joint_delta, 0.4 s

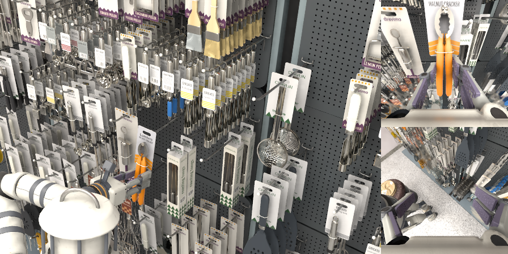R joints 151 76 100 108 131 91 4, 330 -243 1130, 37 58 -73, 75 -65 -14, 120. L joints 147 62 96 141 56 91 80, 428 224 1149, 97 8 -22, 8 -100 0, 34. Torso joints 402. Camera -357 -612 2050, 64 54 -54, 66 -75 3

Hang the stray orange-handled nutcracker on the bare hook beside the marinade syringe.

R500500500500499500500501 L494517495501482485488466
